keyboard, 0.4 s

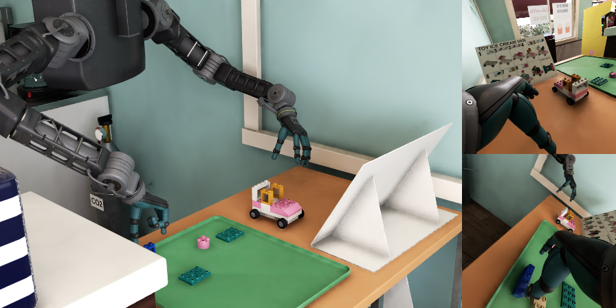R -226 704 1365, -4 100 -5, 67 6 74, 52, tips 15 1 125, 15 92 125, 7 43 74, -10 41 66. L 151 669 1784, -24 90 -37, -59 16 79, 96, tips 15 12 123, 21 -106 124, 4 -106 126, -12 -106 122. Base. Camera 776, -1 34 94, 100 3 0

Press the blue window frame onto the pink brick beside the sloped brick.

R> a11 f2 s10 e1 L> a1 r1 w3
